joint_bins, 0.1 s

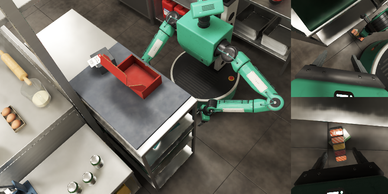R joints 60 4 -124 77 -122 56 -101, 436 8 106, 7 -7 -100, 25 -96 9, 84. L joints 46 77 -76 132 56 -52 15, 419 290 388, 29 -28 -92, -71 -70 -1, 81. Torso joints 198. Base. Camera 1108 805 2161, -27 -45 -85, -71 69 -14

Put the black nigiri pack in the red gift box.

124 128 129 120 133 122 120 194 128 128 128 128 128 128 128 188 128 128 128 128
